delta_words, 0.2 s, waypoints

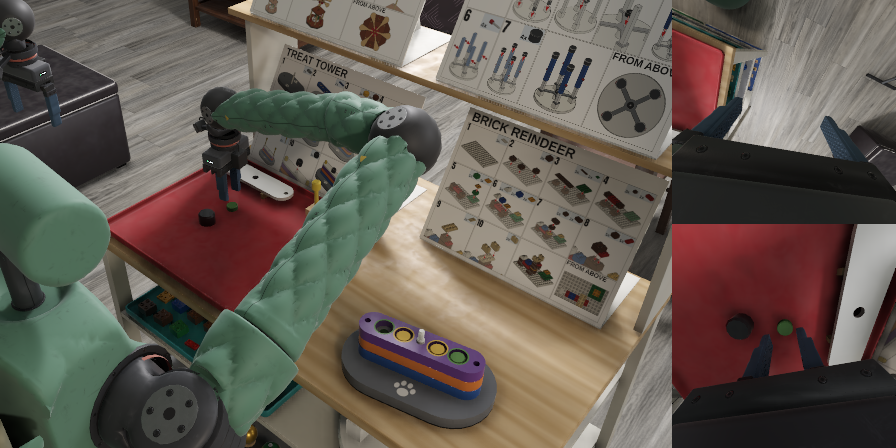R -231 931 1339, 0 100 0, 49 0 87, 35. L -639 763 1384, 0 100 0, -86 0 52, 110. Camera 989, 1 61 79, 100 -1 0

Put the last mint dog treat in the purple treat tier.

R down 12 away 1 L left 1
